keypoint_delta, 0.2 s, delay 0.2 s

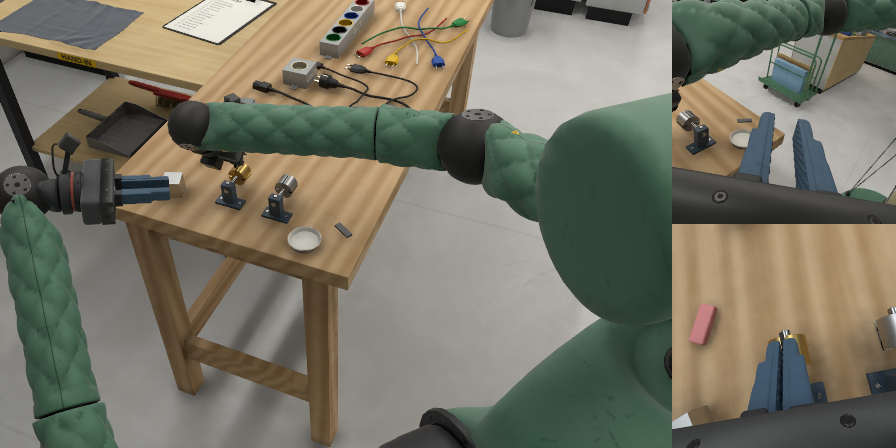R -212 865 1078, 22 81 55, 93 0 -37, 2. L -285 706 806, 96 14 22, 23 0 -97, 18. Camera 951, 0 70 71, 100 0 0

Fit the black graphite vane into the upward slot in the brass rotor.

R500504500503499498495499501 L500500500
